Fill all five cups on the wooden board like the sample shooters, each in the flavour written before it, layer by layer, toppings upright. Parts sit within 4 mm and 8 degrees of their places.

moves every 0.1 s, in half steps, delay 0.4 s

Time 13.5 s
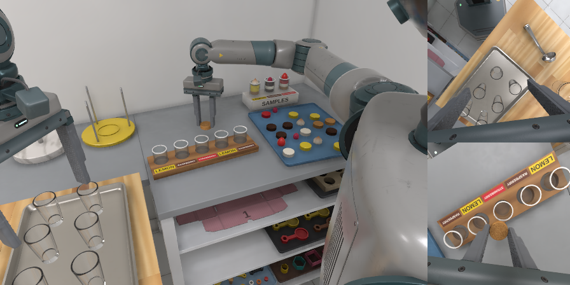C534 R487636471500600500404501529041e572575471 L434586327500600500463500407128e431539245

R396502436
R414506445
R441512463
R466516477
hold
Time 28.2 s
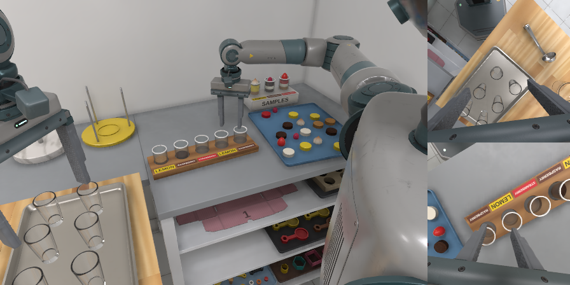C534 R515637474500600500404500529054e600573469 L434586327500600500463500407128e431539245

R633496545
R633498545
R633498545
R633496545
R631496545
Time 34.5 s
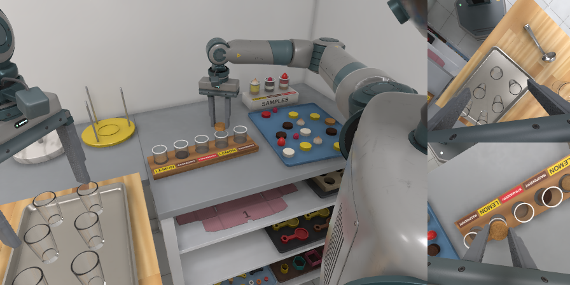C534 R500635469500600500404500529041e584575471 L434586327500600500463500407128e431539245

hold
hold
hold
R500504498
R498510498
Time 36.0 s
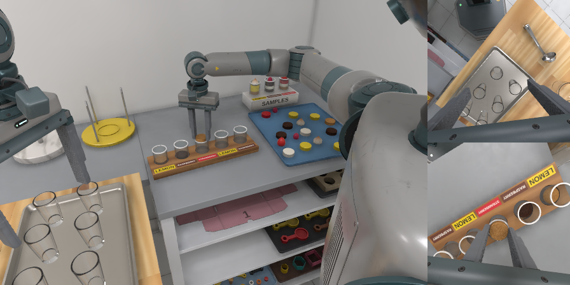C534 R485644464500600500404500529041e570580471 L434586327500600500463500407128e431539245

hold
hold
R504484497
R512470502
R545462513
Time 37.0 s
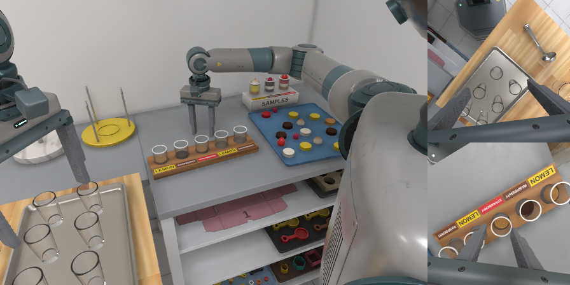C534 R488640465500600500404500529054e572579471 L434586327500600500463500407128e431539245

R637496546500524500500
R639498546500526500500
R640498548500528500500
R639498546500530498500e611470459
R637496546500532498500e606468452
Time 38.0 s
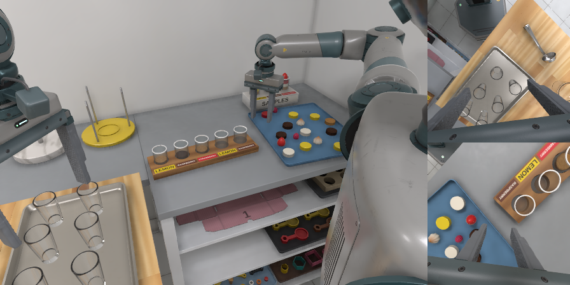C534 R544637485499600500417500555054e624566461 L434586327500600500463500407128e431540245

R638496548502534500500e562482449
R637498546500532500500e555488452
R640498548500532500500e549492455
R639498546500530500500e544492458
R637502546502526498500e535496466
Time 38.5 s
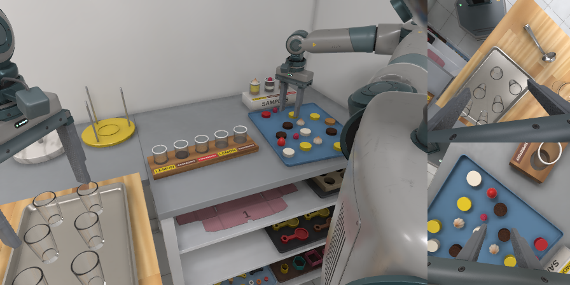C534 R573637496500600500433500574054e642559450 L434586327500600500463500407128e431539245

R637510546502524498500
R629532543502520498500
R614554538500516500500
R582574527
R549580516502504500500
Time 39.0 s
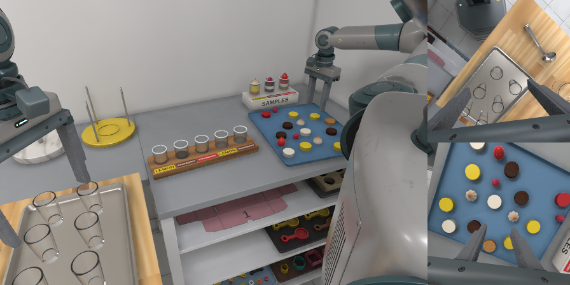C534 R601638506499600500451500587054e653557440 L434586327500600500463500407128e431540245

R521568505e494524511
R508548499
R502524498
R500510498
hold
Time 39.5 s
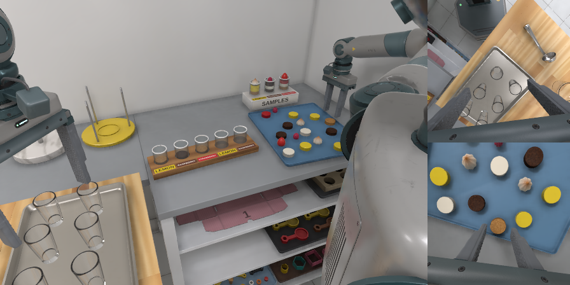C534 R620651513499600500459500591054e655560438 L434586327500600500463500407128e431540245

R500498498
hold
hold
R499504496
R497512494
R497516494500502498500
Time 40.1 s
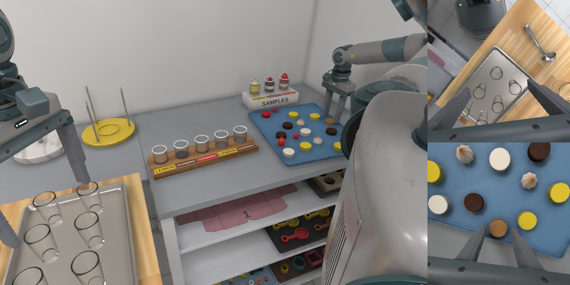C534 R620656513500600501458499591054e655562439 L434586327500600500463500407128e431539245

R499514496
R502508498
R502502498500500500500
hold
R502498498500500500486
hold
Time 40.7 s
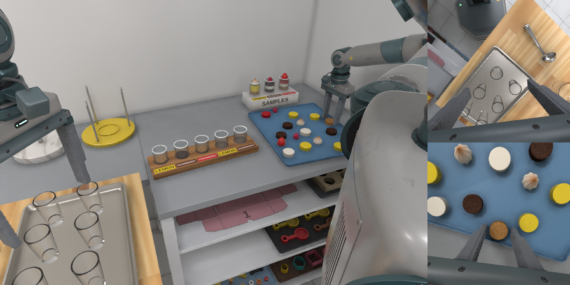C534 R620658513500600500459500591054e654562440 L434586327500600500463500407128e431539245

hold
hold
hold
hold
hold
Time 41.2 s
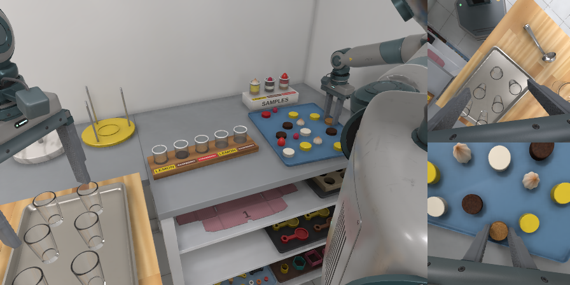C534 R620659513501600500459500591041e654562440 L434586327500600500463500407128e431539245

hold
hold
R502500498
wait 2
R502484498
R502466498
R497430496
R489402494e508478488
R461390484e505476491
R433398473
R402424462
R383452457
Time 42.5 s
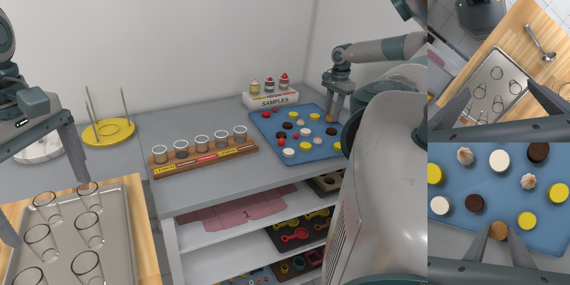C534 R620653513501600500459500591041e655561439 L434586327500600500463500407128e431539245

R372476452e469500532
R368488451498500502500e462510539
R368494449e458514541
R368496451e449512547
R368498449e443516550
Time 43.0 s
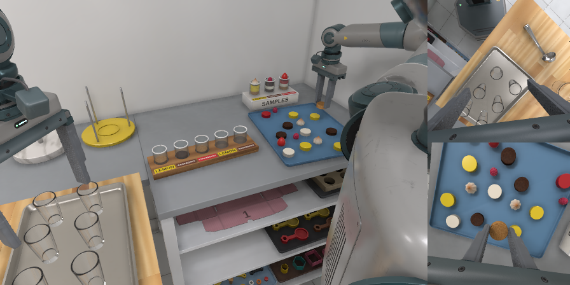C534 R603636507501600501459500591041e654556439 L434586327500600500463500407128e431540245

R366498449e438522553
R366496449
R366496451
R368496451
R368498449
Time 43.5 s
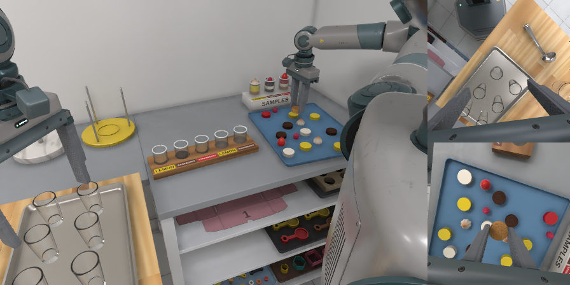C534 R576635497501600500459500591041e646558447 L434586327500600500463500407128e431540245

R368496449
R368498449
R368498451
R366498451
R368496451
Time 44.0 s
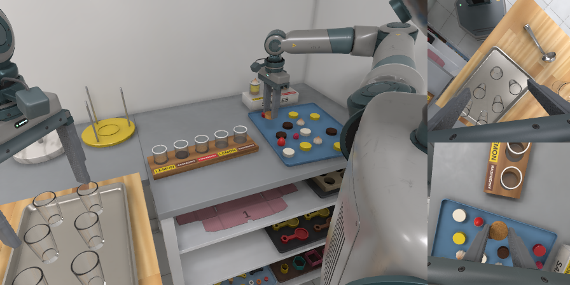C534 R548635487500600500459500591041e630563458 L434586327500600500463500407128e431540245

R372496452500500502500
R385502456
R405508463
R435514474
R463516484
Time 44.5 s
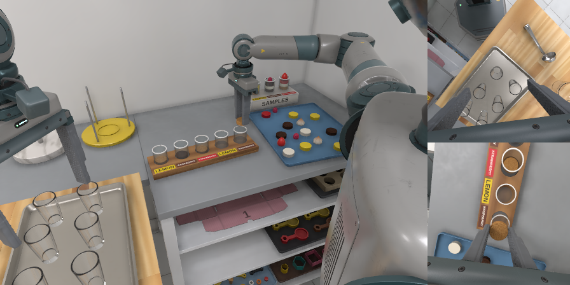C534 R520635477500600500459500591041e607571468 L434586327500600500463500407128e431539245

R486512490
R497506494
hold
hold
hold
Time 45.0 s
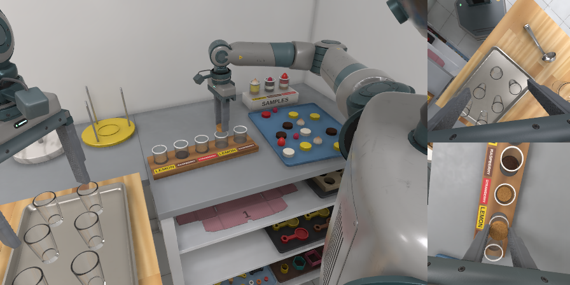C534 R504638471500600500459500591041e589576471 L434586327500600500463500407128e431539245

R500504498
R498512498e494498501
R498520498
R500522498
R502520498
R502514498
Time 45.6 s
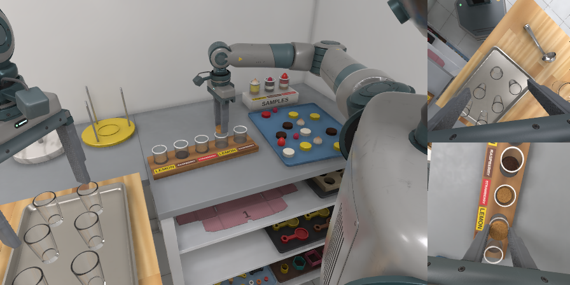C534 R503639471500600500459500591041e589577471 L434586327500600500463500407128e431539245

R502506498
R502500498502498500513
hold
hold
R500498498500500500500
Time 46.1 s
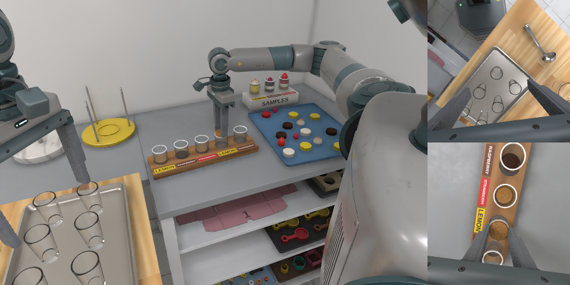C534 R503643471500600500459500591041e589577471 L434586327500600500463500407128e431539245

hold
hold
hold
R504484497
R510470498
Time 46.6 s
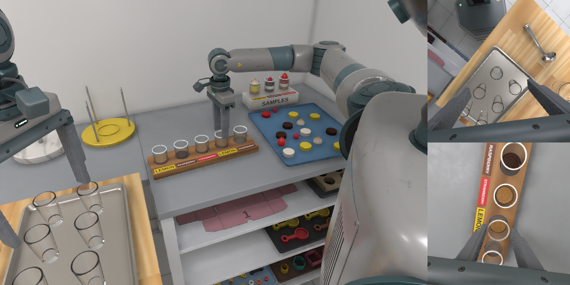C534 R503644471500600500459500591054e589577471 L434586327500600500463500407128e431539245

R540462508
R574466518
R606476527
R623484532
R629490533
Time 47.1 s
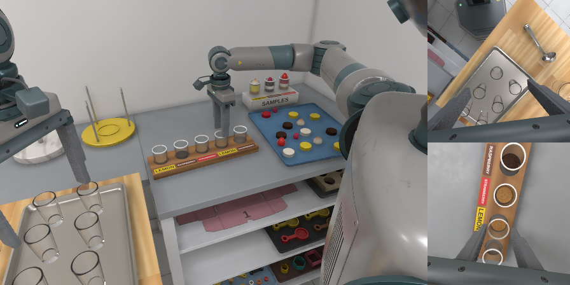C534 R504641471500600500459500591054e589577471 L434586327500600500463500407128e431539245

R632494535
R631498533
R631500533e606464454
R631506533e597466451
R629516533e587470451
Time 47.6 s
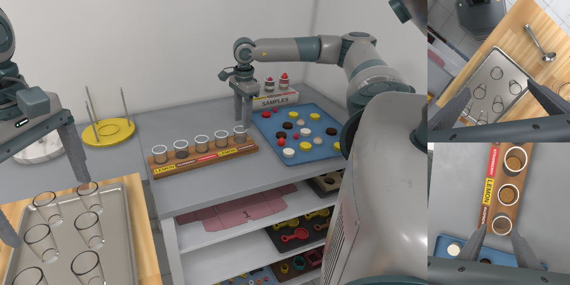C534 R526637478500600500459499591054e608571468 L434586327500600500463500407128e431539245

R616538529e574474455
R602560526
R568574517
R538576510
R514562502
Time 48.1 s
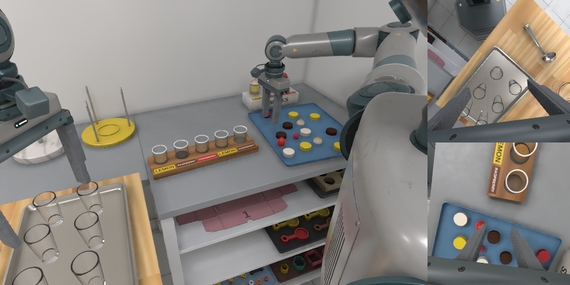C534 R552639485500600500459500591054e631562458 L434586327500600500463500407128e431540245

R506544499
R502522498
hold
hold
hold
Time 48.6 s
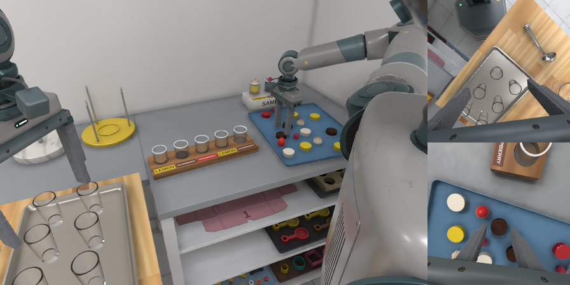C534 R564654488500600500459500591054e637560453 L434586327500600500463500407128e431540245

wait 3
R500496498
hold
hold
R500504498
R498512498
R500516498
R500514500
R500508500
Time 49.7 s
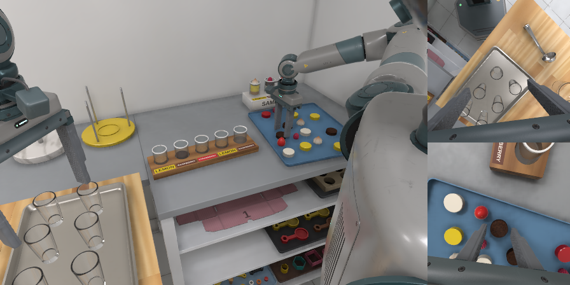C534 R564656489500600500459500591054e637560454 L434586327500600500463500407128e431540245

hold
hold
R501498496500500500485
hold
hold
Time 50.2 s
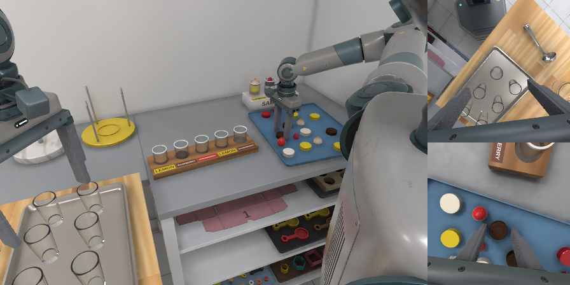C534 R563659489500600500459500591054e635561455 L434586327500600500463500407128e431540245

hold
hold
hold
hold
hold
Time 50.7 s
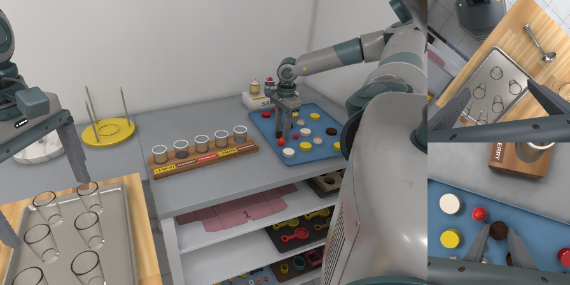C534 R563659489500600500459500591040e635561455 L434586327500600500463500407128e431540245

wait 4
R502482498
R500462498
R495426497
R487400494
R459390487
R428400480
R394428471
R373456468
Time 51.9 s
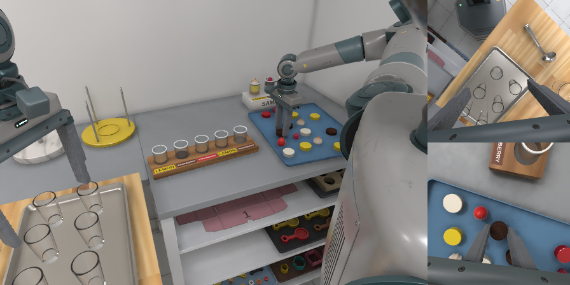C534 R563654489500600500459500591039e636560454 L434586327500600500463500407128e431540245

R365480466
R364492464
R379500466
R398506470
R430514479
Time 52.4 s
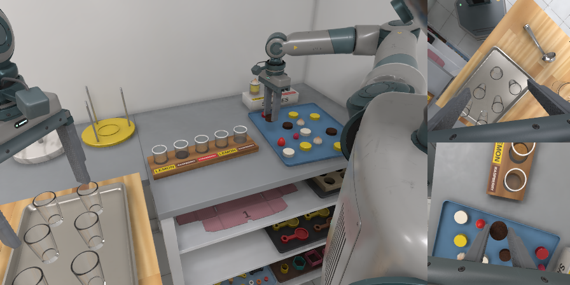C534 R548636485500600500459500591039e629562459 L434586327500600500463500407128e431540245

R459518487
R483514493
hold
hold
hold
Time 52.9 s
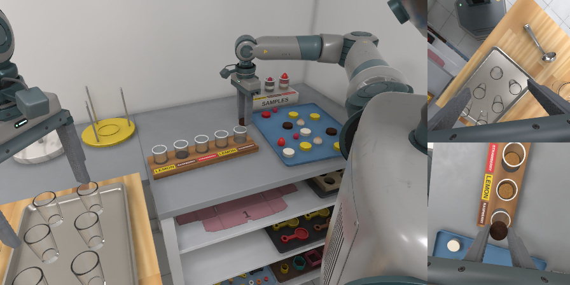C534 R524637479500600500459500591039e608571468 L434586327500600500463500407128e431539245

R502504498
R502510498
R502518498
R502522498
R502518498
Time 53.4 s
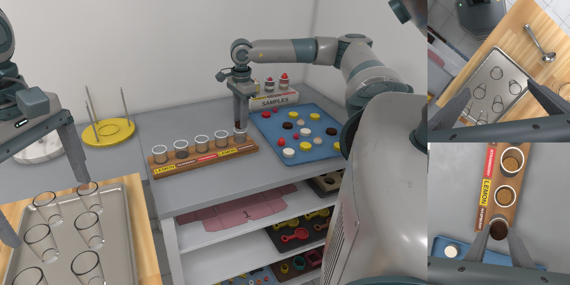C534 R521639478500600500459500591039e606572468 L434586327500600500463500407128e431539245

R500514498
hold
R502502498500500500515
R502498498
hold
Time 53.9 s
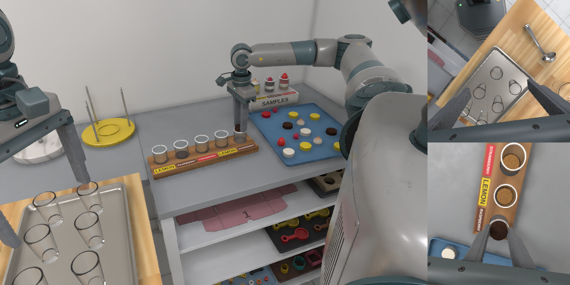C534 R521643478500600500459500591039e606572468 L434586327500600500463500407128e431539245

hold
hold
hold
hold
R504484497
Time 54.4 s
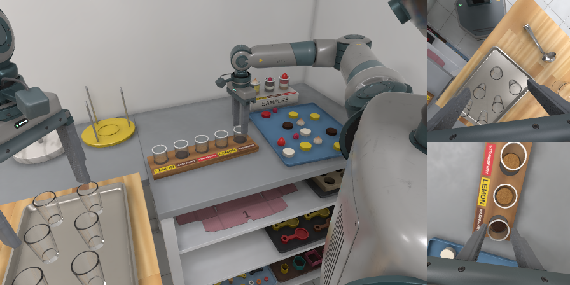C534 R521644478500600500459500591054e606573468 L434586327500600500463500407128e431539245

R510472496
R539464491
R575466485
R608474480
R626482477e616452452
R632492474e618456444
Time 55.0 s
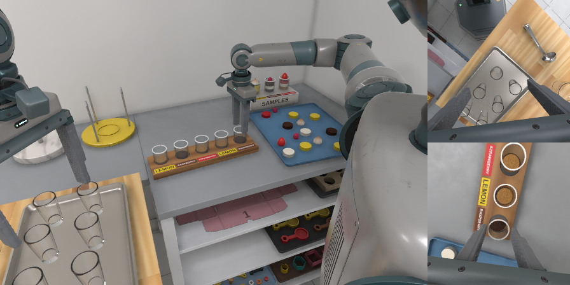C534 R521642478500600500459500591054e606572468 L434586327500600500463500407128e431539245

R632496476e615456436
R632498476500500500500e612456429
R634500476e608454421
R634506476e604458416
R632516476e591462416
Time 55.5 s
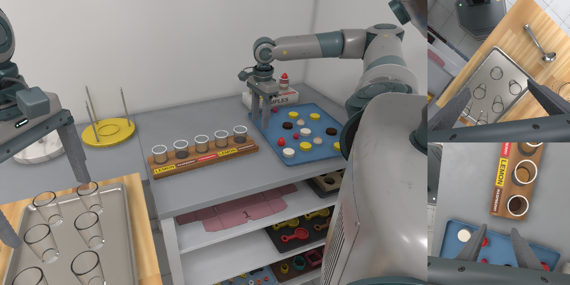C534 R542637475500600501459499591054e626563460 L434586327500600500463500407128e431540245

R618540478e575472427
R600560481
R567576487
R539576491
R515562495
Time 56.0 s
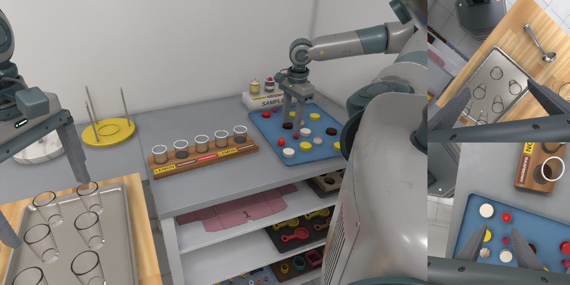C534 R569639471499600501459499591054e649554444 L434586327500600500463500407128e431540245

R506542497
R502522498
hold
hold
hold
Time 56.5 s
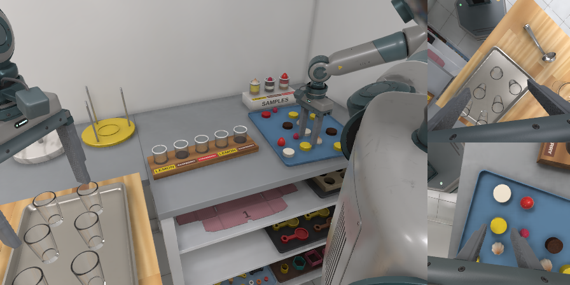C534 R583653469500600500459500591054e655552437 L434586327500600500463500407128e431540245

hold
R497504496
R493510497
R493514497
R498514498
Re497510505
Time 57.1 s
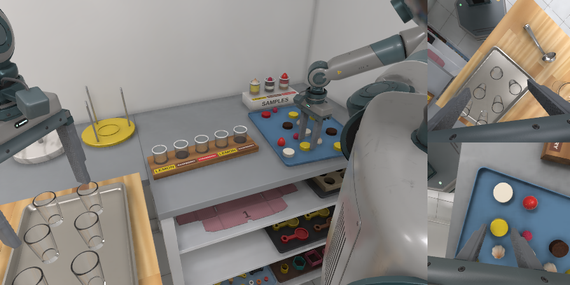C534 R583656469500600500459500591054e654553438 L434586327500600500463500407128e431540245

R501504496
hold
R499498496500500500485
hold
hold
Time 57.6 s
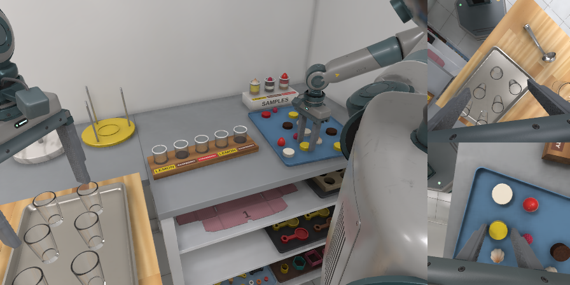C534 R582659469500600500459500591054e653553440 L434586327500600500463500407128e431540245

hold
hold
hold
hold
hold
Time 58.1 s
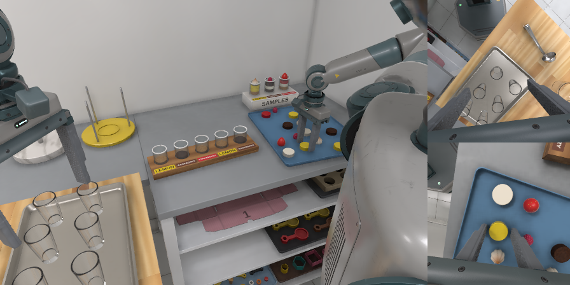C534 R582659468500600500459500591054e653554440 L434586327500600500463500407128e431540245

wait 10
R502482498
R500464498
R497430496
R489406496
R462394492e496494503
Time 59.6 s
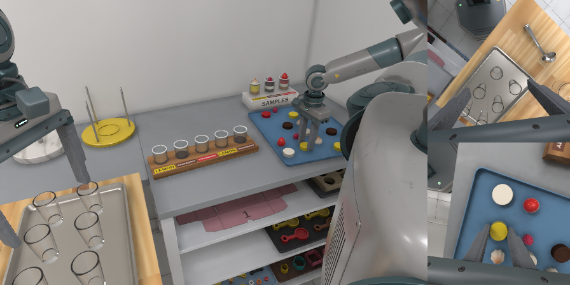C534 R582659468500600500459500591039e653554440 L434586327500600500463500407128e431540245

R431400487e474508529
R398426483
R377452482
R365476480
R361488479
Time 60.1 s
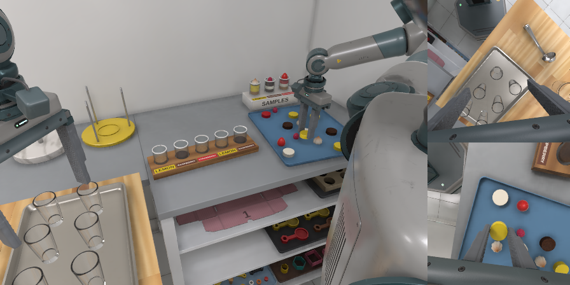C534 R579643468500600501459499591039e655551437 L434586327500600500463500407128e431540245

R360494477
R362498476
R362498476
R363498478
R361498479
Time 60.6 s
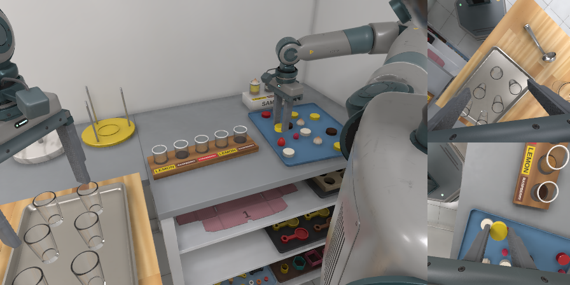C534 R553635464500600500459500591039e639557452 L434586327500600500463500407128e431540245

R361498479
R360498477e350552535
R360496477
R362496476
R363496478
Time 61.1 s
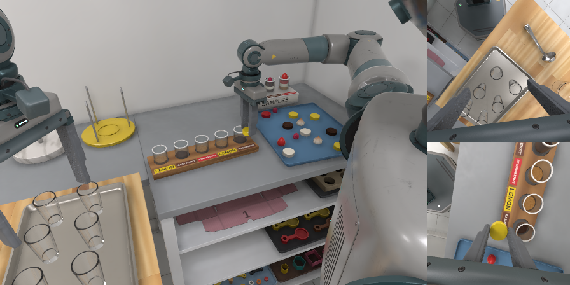C534 R524635460500600500459500591039e611569466 L434586327500600500463500407128e431539245

R363498478
R363498478
R363498478
R362496476
R363498478
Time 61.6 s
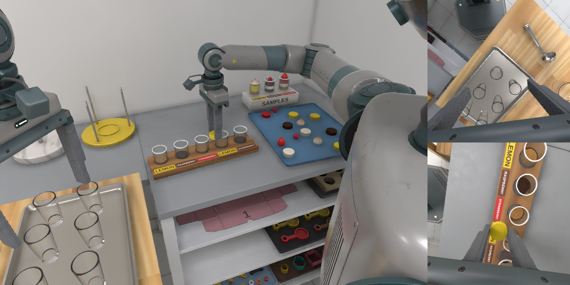C534 R495635456500600500459500591039e580579471 L434586327500600500463500407128e431540245

R366498478
R381504481
R402510484
R435514489
R464518494
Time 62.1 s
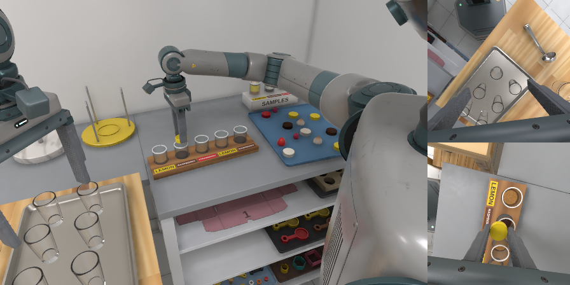C534 R466635452501600500459501591039e551583467 L434586327500600500463500407128e431539245

R485514496
hold
R500500498
hold
hold
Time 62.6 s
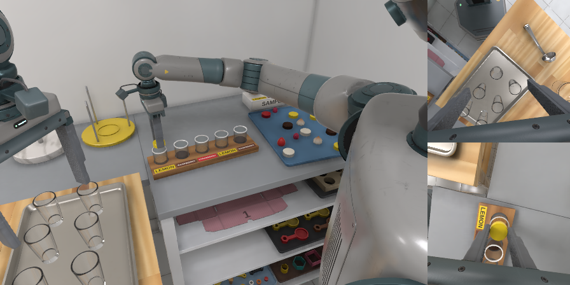C534 R449638449501600500459500591039e533585461 L434586327500600500463500407128e431539245

hold
hold
R504496499
hold
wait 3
R501504496
